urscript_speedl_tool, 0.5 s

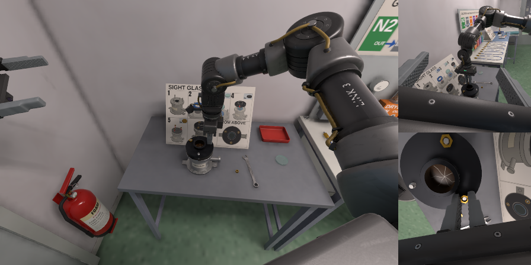R 44 492 484, 0 100 0, 13 0 99, 12. L -340 159 331, 94 -4 34, 33 34 -88, 110. Base. Camera 635, 0 68 73, 100 0 0

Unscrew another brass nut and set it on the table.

speedl(in_tool([0.000, 0.000, -0.003, 0.00, -0.01, -1.74]), a=5) # right
rq_move(234) # right
speedl(in_tool([0.000, 0.000, 0.000, 0.00, 0.00, 0.00]), a=5) # left
rq_move(0) # left
set_base([0.000, 0.000, 0.000])
